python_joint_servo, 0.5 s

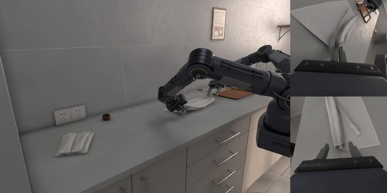R joints 33 61 27 58 1 75 -93, 578 -239 53, -7 73 -68, 97 -13 -23, 63. L joints 33 60 29 77 11 56 -66, 561 145 48, 4 -82 -57, -69 -44 58, 4. Torso joints 494. Base. Camera -66 1044 430, 70 -66 -27, -69 -72 -3
right.servo_j([0.575, 1.070, 0.471, 1.018, 0.012, 1.315, -1.630])
right.gripper.move(0.063)
left.servo_j([0.575, 1.040, 0.508, 1.335, 0.200, 0.970, -1.145])
left.gripper.move(0.004)
torso.move(0.494)
base.move(0.000, 0.000, 0.000)

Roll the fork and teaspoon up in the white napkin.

right.servo_j([0.575, 1.040, 0.503, 1.117, -0.080, 1.196, -1.853])
right.gripper.move(0.064)
left.gripper.move(0.000)
